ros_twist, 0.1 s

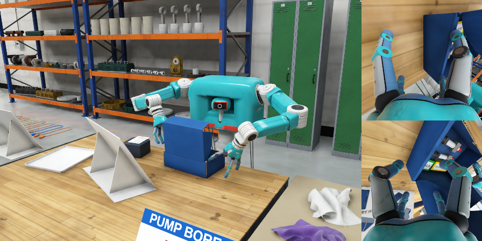R 515 -105 927, 17 49 -86, 34 79 51, 88, tips 0 -52 123, 52 0 124, 0 49 124, -52 0 123. L 520 218 859, -6 -55 -84, 63 -67 39, 126, tips 0 73 123, 73 0 123, 0 -73 123, -73 0 123. Base. Camera 1796 788 1454, -82 -51 -26, -53 85 -2

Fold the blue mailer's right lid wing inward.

right_twist: {linear: {x: 0.095, y: -0.053, z: 0.076}, angular: {x: -0.42, y: -1.08, z: 1.81}}
right_gripper: {position: 0.093}
right_thumb: {thumb_x: 0.000, thumb_y: 0.000, thumb_z: 0.000}
right_index: {index_x: 0.000, index_y: 0.000, index_z: 0.000}
right_middle: {middle_x: 0.000, middle_y: 0.016, middle_z: -0.009}
right_ring: {ring_x: 0.000, ring_y: 0.000, ring_z: 0.000}
left_twist: {linear: {x: 0.000, y: 0.000, z: 0.000}, angular: {x: 0.00, y: 0.00, z: 0.00}}
left_gripper: {position: 0.117}
left_thumb: {thumb_x: 0.000, thumb_y: 0.000, thumb_z: 0.000}
left_index: {index_x: 0.000, index_y: 0.000, index_z: 0.000}
left_middle: {middle_x: 0.000, middle_y: 0.000, middle_z: 0.000}
left_ring: {ring_x: 0.000, ring_y: 0.000, ring_z: 0.000}
cmd_vel: {linear: {x: 0.000, y: 0.000}, angular: {z: 0.00}}
